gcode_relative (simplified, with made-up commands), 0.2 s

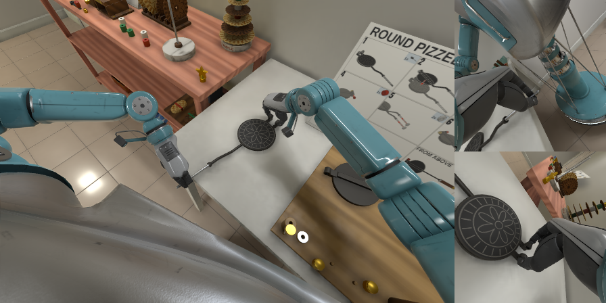R 586 75 25, 24 -10 -97, 41 91 1, 19, tips 17 22 124, 16 67 125, 6 45 63. L 260 222 17, -8 -19 -98, 41 89 -21, 0, tips 15 -43 123, 17 -52 125, 6 -45 63. Base. Head 26 59. Camera 141 30 514, 46 23 -86, 45 -90 0

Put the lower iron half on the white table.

T1 G91 G1 X-1.0 Y1.0 Z1.9 A0.2 B-0.1 C0.2 S3.7
T2 G91 G1 X1.3 Y0.0 Z0.2 A0.0 B-0.1 C0.2 S0.0
